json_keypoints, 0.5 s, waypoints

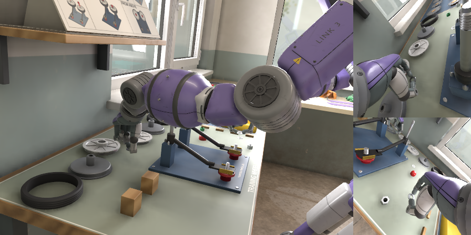R 306 -262 29, 0 0 -100, 96 27 0, 7, tips 18 31 106, 18 62 108, 6 45 64, -10 43 57. L 568 95 31, 0 0 -100, -71 71 0, 7, tips 18 -31 107, 18 -61 109, 6 -44 67, -10 -41 60. Base. Camera 231 756 349, 29 -92 -27, -94 -33 10
{"right": {"points": [305.4, -261.7, 149.3, 292.6, -265.4, 29.3, 319.0, -258.0, 29.4], "thumb": [17.8, 31.0, 106.5], "index": [18.2, 61.8, 107.7], "middle": [6.2, 44.9, 64.0], "ring": [-10.2, 42.6, 57.5]}, "left": {"points": [568.1, 95.1, 151.1, 558.8, 104.5, 31.0, 578.1, 85.2, 31.1], "thumb": [17.6, -30.6, 107.0], "index": [18.3, -61.3, 108.6], "middle": [6.3, -44.4, 66.9], "ring": [-10.0, -41.2, 59.7]}, "base": [0.0, 0.0, 0.000]}

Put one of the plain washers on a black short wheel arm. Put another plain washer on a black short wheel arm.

{"right": {"points": [305.5, -181.2, 201.0, 296.4, -184.2, 80.9, 314.7, -176.2, 81.0], "thumb": [17.5, 33.1, 105.1], "index": [18.3, 57.9, 106.3], "ring": [-10.3, 41.7, 57.9]}, "left": {"points": [537.5, 93.5, 255.2, 531.1, 100.5, 135.2, 545.2, 86.4, 135.3], "thumb": [17.6, -32.7, 105.8], "index": [18.9, -57.5, 107.1], "middle": [6.3, -44.4, 66.3]}}
